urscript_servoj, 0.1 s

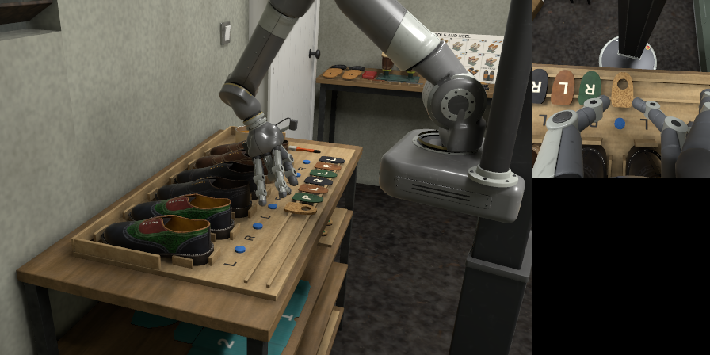R joints -20 43 -18 107 -12 75 -125, 444 23 96, -51 -11 -86, -20 98 -1, 37, tips 0 -31 176, 30 124 157, 0 29 178, -30 125 157. Torso joints 853. Base. Camera -135 1151 641, 46 -80 -39, -86 -50 2
servoj([-0.3558, 0.7421, -0.3180, 1.8656, -0.2154, 1.3090, -2.1824])
rq_move(193)
set_thumb([0.000, -0.031, 0.176])
set_index([0.030, 0.124, 0.157])
set_middle([0.000, 0.029, 0.178])
set_ring([-0.030, 0.125, 0.157])
set_torso([0.853])
set_base([0.000, 0.000, 0.0000])

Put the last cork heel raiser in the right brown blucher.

servoj([-0.3548, 0.7634, -0.3076, 1.8564, -0.2190, 1.3326, -2.1881])
rq_move(192)
set_base([0.000, 0.000, 0.0004])
